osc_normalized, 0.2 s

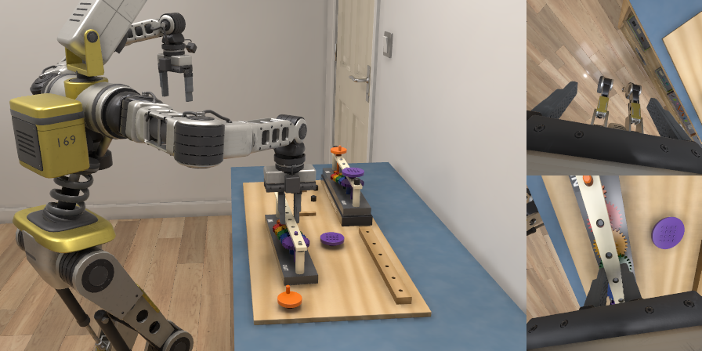R 261 -466 99, 0 0 -100, 79 -61 0, 21. L 387 116 290, 0 0 -100, 0 -100 0, 110. Base. Camera -598 -1260 610, 66 67 -33, 71 -70 -1

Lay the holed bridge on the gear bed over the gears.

[0.000, 0.000, -0.022, 0.000, 0.000, 0.000, 0.99, 0.000, 0.000, 0.000, 0.000, 0.000, 0.000, -1.00, 0.000, 0.000, 0.000]
